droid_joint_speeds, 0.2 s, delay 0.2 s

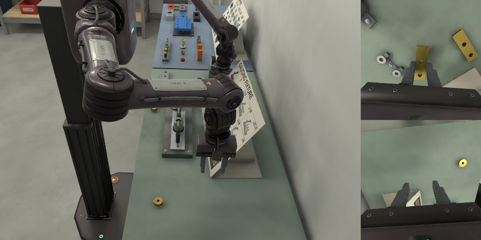R joints 86 77 -100 105 -76 -4 27, 413 -393 1043, 0 0 -100, -100 0 0, 50. L joints 81 38 -119 78 -54 -1 -1, 504 252 903, 0 0 -100, 73 -69 0, 24. Torso joints 904. Base. Camera 308 -1025 1754, 0 77 -64, 100 2 3

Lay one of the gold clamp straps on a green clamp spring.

[0.04, 0.01, 0.03, 0.02, -0.07, 0.02, 0.01, 0.55, 0.72, 0.13, -0.23, 0.76, -0.22, 0.15, -0.61, 1.00, -0.024, 0.000, 0.000, 0.00]
